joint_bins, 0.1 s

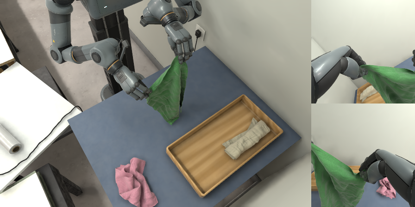R joints 1 23 -20 133 7 -62 61, 548 -122 1149, 36 54 -76, 93 -28 24, 0, tips 16 45 121, 24 57 124, 6 57 123, -13 53 121. L joints 32 26 -44 129 -13 -88 58, 552 32 1241, 52 -7 -85, -85 0 -52, 0, tips 17 -40 124, 24 -53 125, 6 -49 125, -13 -48 121. Torso joints 810. Base. Camera 1009 -362 1938, -43 26 -87, 54 84 -1

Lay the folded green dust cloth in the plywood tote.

125 126 130 125 137 136 127 0 128 128 128 128 128 128 128 128 128 128 128 128 130 128 126 127 126 125 127 0 128 128 128 128 128 128 128 128 128 128 128 128 128 128 128 128
